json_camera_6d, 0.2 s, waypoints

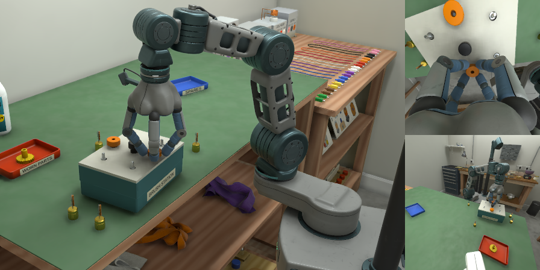R -104 29 1041, -5 90 44, 100 2 8, 27, tips 0 -23 158, 23 0 158, 0 23 158, -24 0 158. Base. Camera 1653, 5 -90 -44
{"arm": {"position": [-0.104, 0.029, 1.041], "rotation": [-0.065, -0.440, 0.895, 0.997, 0.016, 0.080], "gripper": 0.027, "thumb": [0.000, -0.023, 0.158], "index": [0.023, 0.000, 0.158], "middle": [0.000, 0.023, 0.158], "ring": [-0.024, 0.000, 0.158]}, "base": [0.000, 0.000, 0.000]}

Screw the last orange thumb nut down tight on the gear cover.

{"arm": {"position": [-0.104, 0.030, 1.042], "rotation": [0.369, -0.391, 0.843, 0.928, 0.203, -0.312], "gripper": 0.011, "thumb": [0.000, -0.013, 0.153], "index": [0.006, 0.000, 0.149], "middle": [0.000, 0.007, 0.150], "ring": [-0.005, 0.000, 0.149]}, "base": [0.000, 0.000, 0.000]}
